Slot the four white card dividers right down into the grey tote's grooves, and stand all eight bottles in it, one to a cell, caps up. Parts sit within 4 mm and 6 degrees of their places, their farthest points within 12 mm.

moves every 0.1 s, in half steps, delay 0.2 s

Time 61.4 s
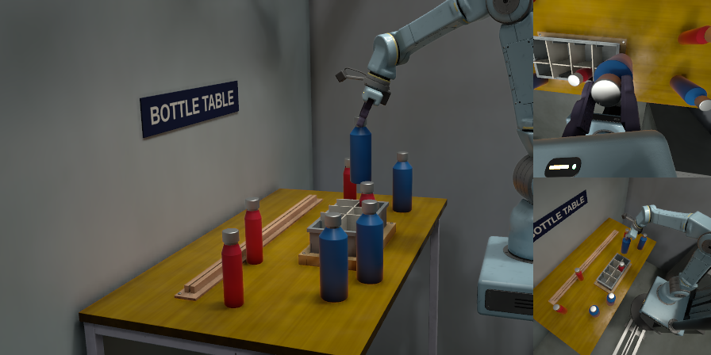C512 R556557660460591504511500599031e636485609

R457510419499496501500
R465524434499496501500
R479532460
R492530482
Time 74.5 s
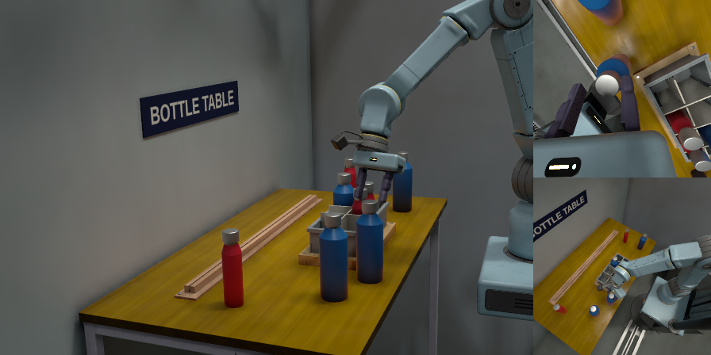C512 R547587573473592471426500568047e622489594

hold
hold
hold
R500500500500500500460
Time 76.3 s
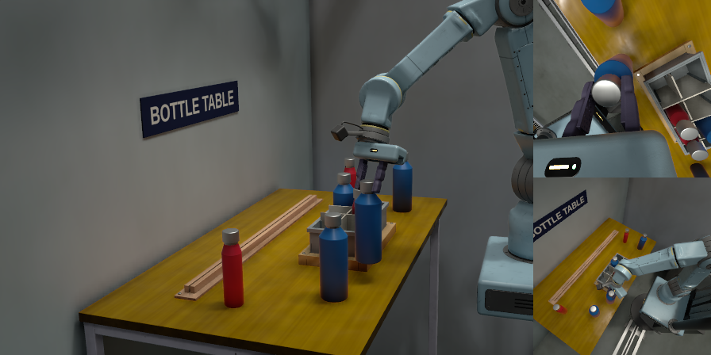C512 R546577574472592471427500569031e628487596

R443450567500534500500
R445466577500536500500
R456474582500536500500
R476478586500536500500
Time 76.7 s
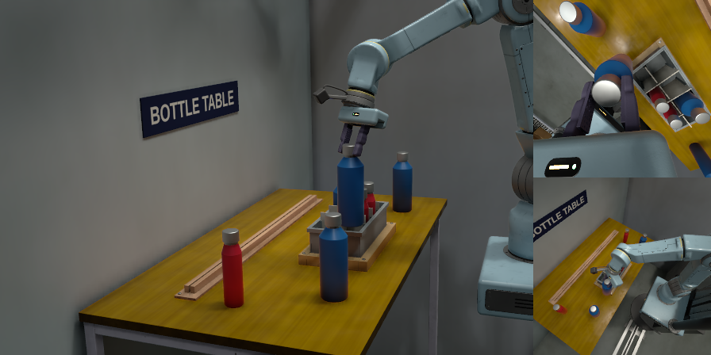C512 R535560587467592477444500583031e628487598

R492478590500538500500
R512480591500536500500
R525484592501536501500
R529504585501534501500
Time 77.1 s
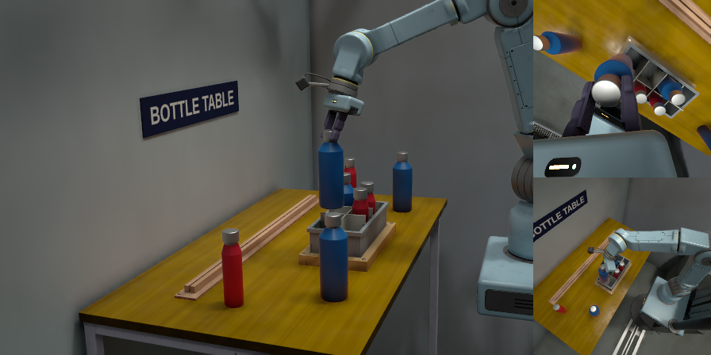C512 R531556606462592487469500595031e628487600

R527524572500528500500
R515534546499516499500
R505532518500508500500
R501520501
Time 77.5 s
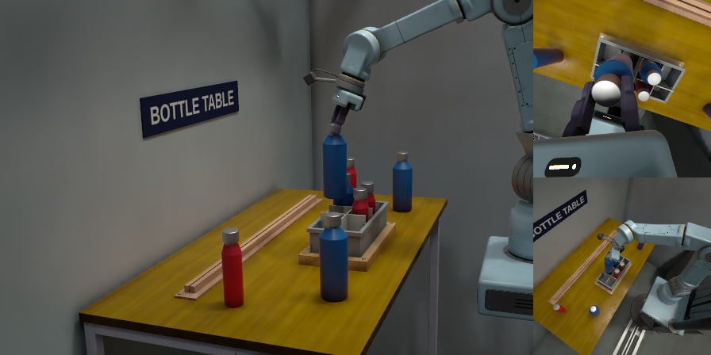C512 R537558623460592496491500600031e631487603

hold
hold
R500498500
R500500500
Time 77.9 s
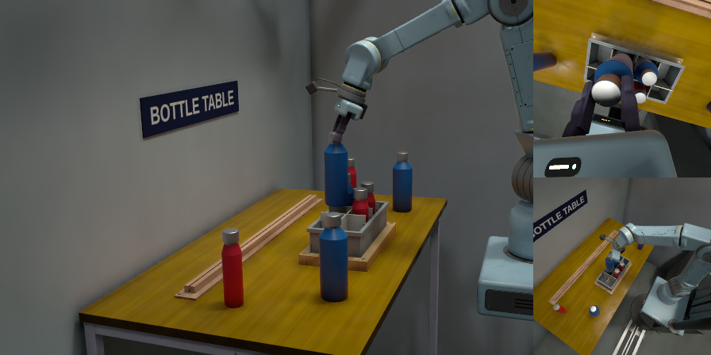C512 R537562623460592497493500600031e630487602

R500514500
R500532500
R500550500
R500562500
R501572499
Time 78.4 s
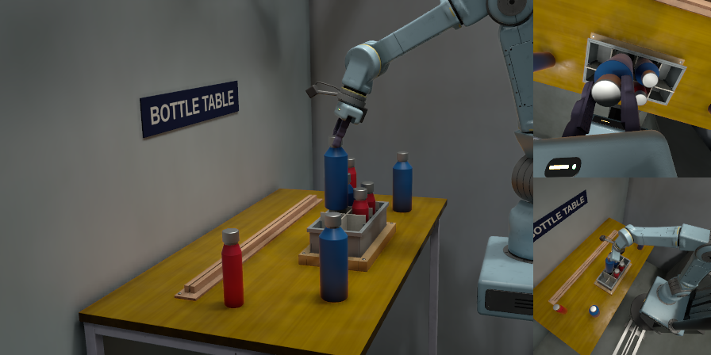C512 R537567623460592497493500600031e627487602

R503576500
R503570500
R501560501
R500540500
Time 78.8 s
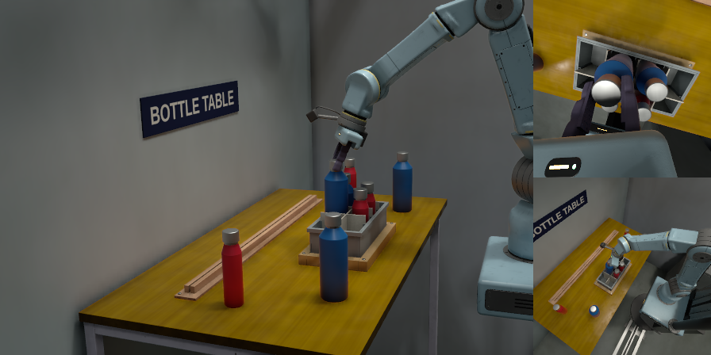C512 R537582623460592497493500600031e619490602

R500522500499500499510
R500508500499500499508
hold
hold
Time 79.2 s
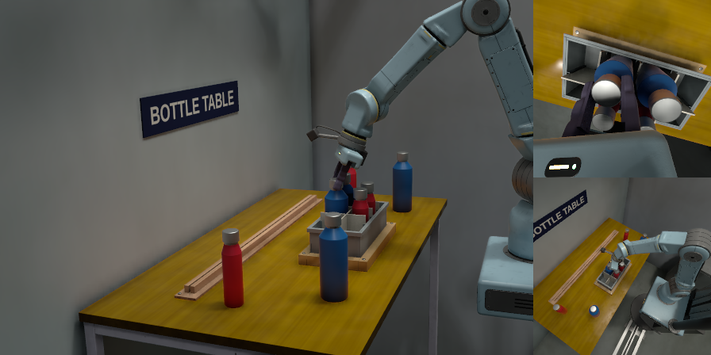C512 R537590624460592497493500600034e615491603

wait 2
R500498503
R500488506
R500460503500498500500
R498432490501496501507
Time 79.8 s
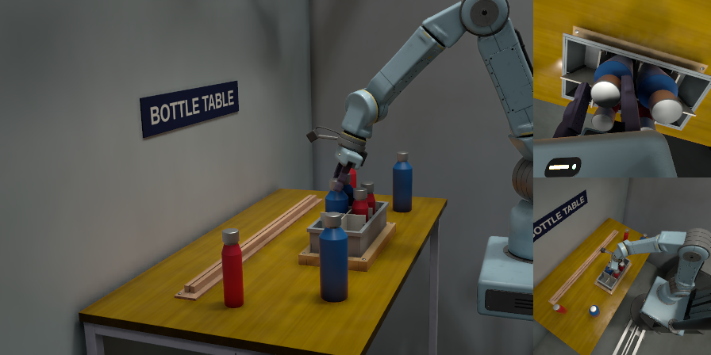C512 R537590624461592497493500600039e616491603

R492432458501486501500
R484450422500474500500
R480474399499466501500
R481490389499462501500
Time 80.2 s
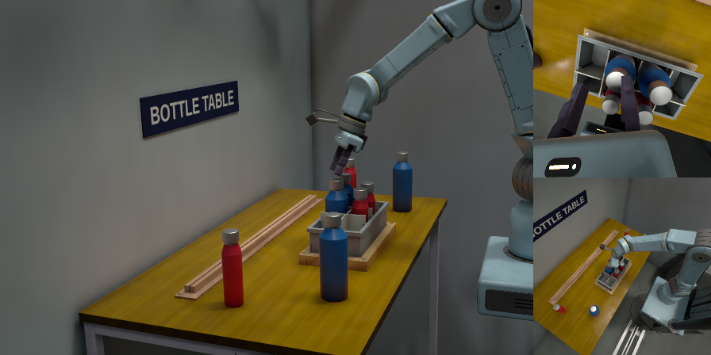C512 R536577618460592494485500599046e623489601

R481498386499460501500
R478502384500460503500
R479502385500462503500
R481500386499462501500
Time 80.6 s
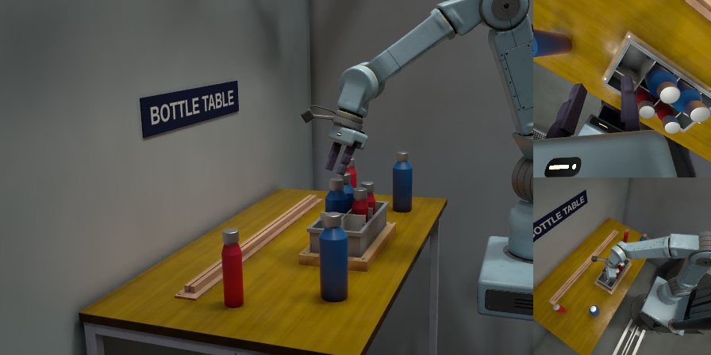C512 R532575594463591483458500591046e621490596

R481500386497462500500
R480500388499462501500
R481506395499462501500
R485512406497466503500
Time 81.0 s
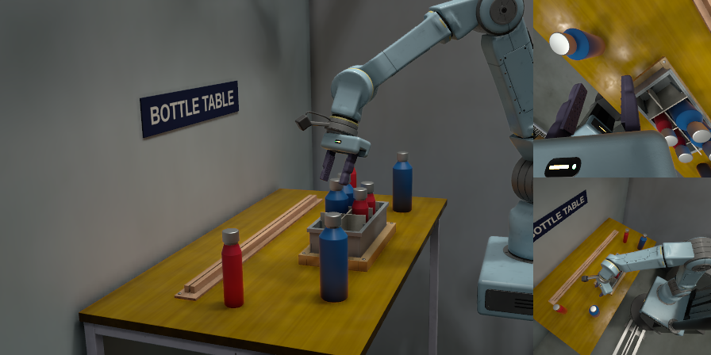C512 R528575570468591472434500575046e614493591

R489522437499478501500
R495526466499490501500
R498518490
R500504500500498500500
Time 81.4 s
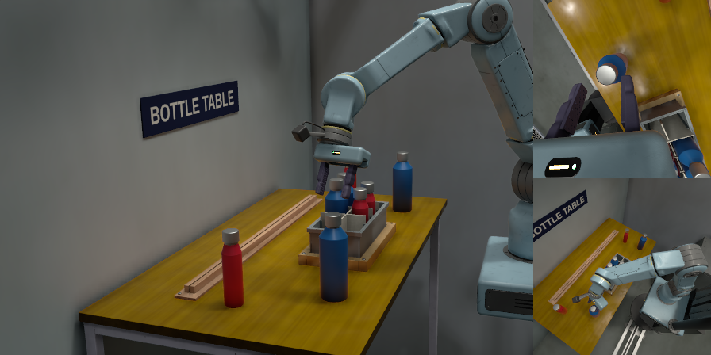C512 R525578553474590466420499560046e608496587

hold
R500500500
R500504500
R501516499
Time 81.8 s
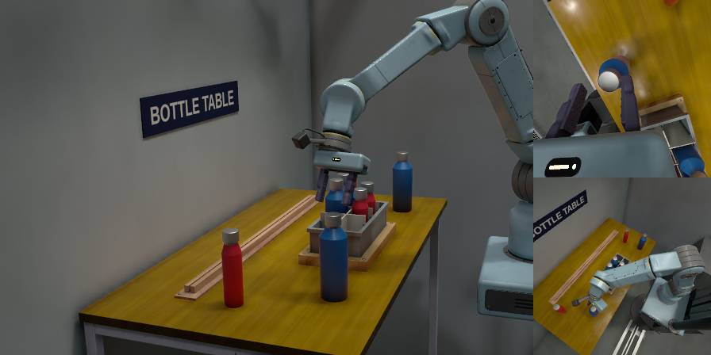C512 R525580552474590465419499559046e607497587

R503532497
R507542495
R507542495
R505532497
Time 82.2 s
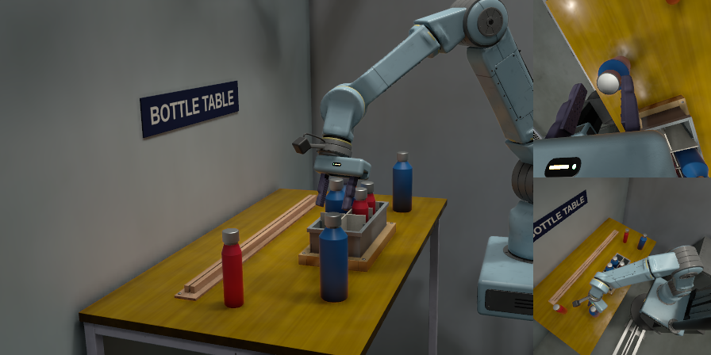C512 R525584552474590465419499559046e605498586

R503520497
hold
R503504500499502499500
R503502500499502499460
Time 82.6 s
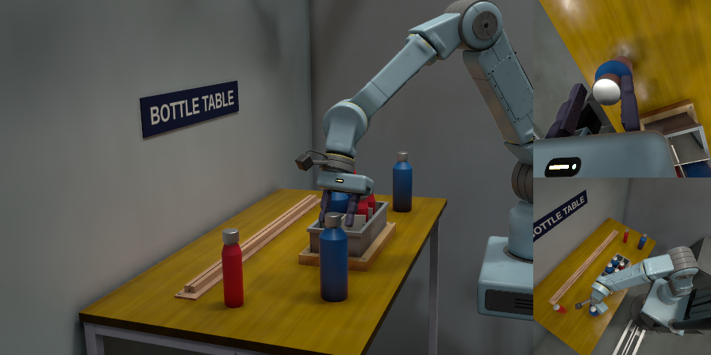C512 R526590551474590465419499559046e604499586

R500500500500500500460
R500498500500500500460
R500500500500500500464
hold
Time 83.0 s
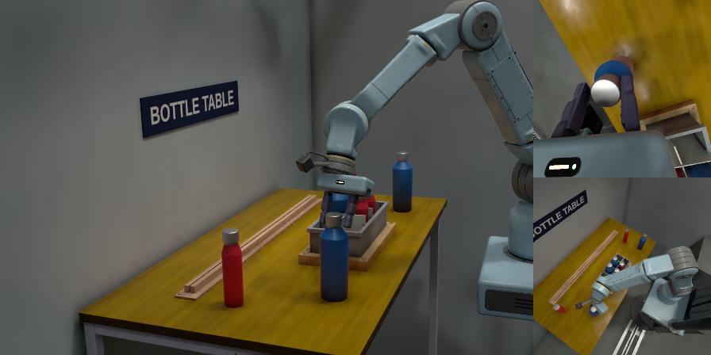C512 R526590551474590465420500559032e604499586

hold
hold
hold
R500482503
R499462510500504500500
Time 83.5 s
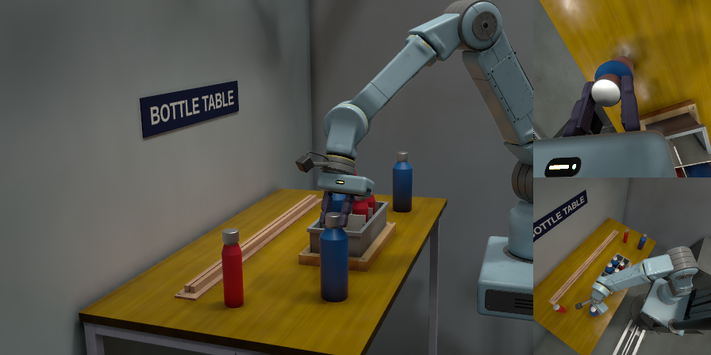C512 R526590551474590465420500559031e604499586

R503442530500512500500
R504434552500518500500
R505432572499526501500
R505438585499530501500
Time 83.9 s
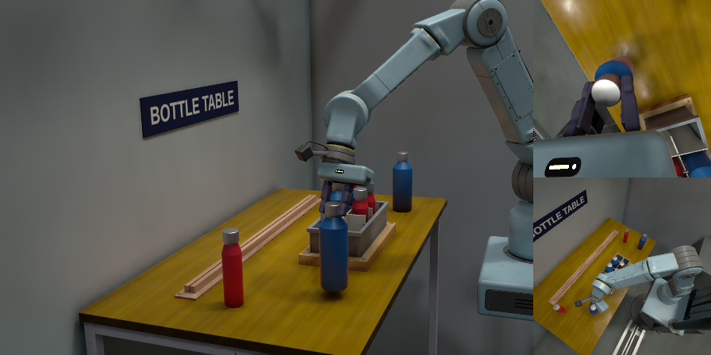C512 R526582555472590467423500564031e610495588

R506444592500532500500
R506450592500534500500
R506452592500534500500
R508454593500534500500
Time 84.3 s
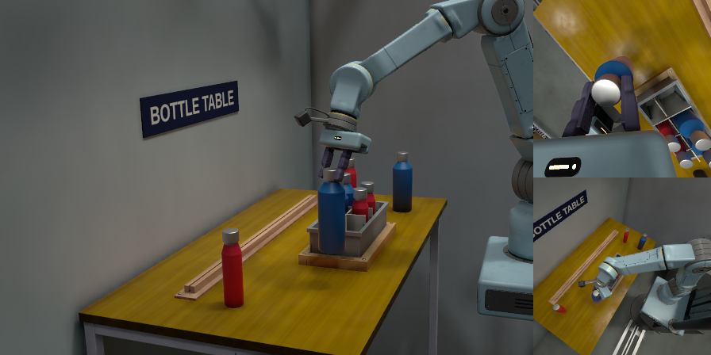C512 R528571571466590472437500577031e618491592

R507458595500536500500
R507464595500534500500
R506478592500532500500
R506496580500528500500
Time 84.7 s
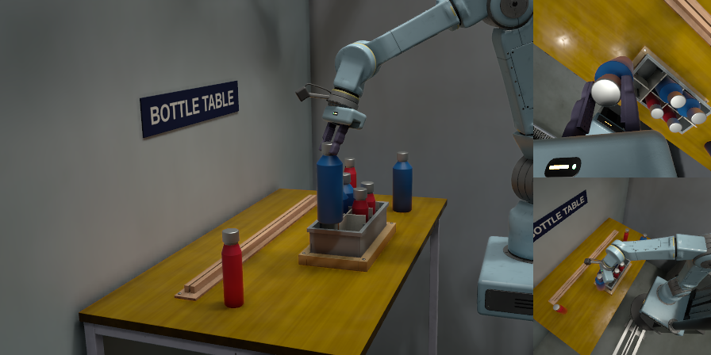C512 R529560594460590483462500593031e627488598

R506512551500520500500
R503522524500510500500
R500516508
hold
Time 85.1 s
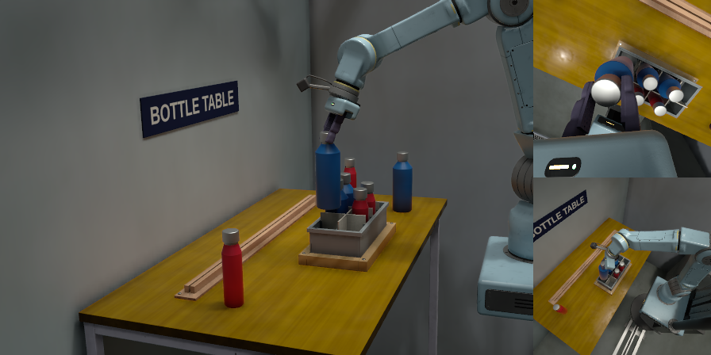C512 R531560608457590490479501598031e627487600

R501498499
hold
R501502499
R500514500
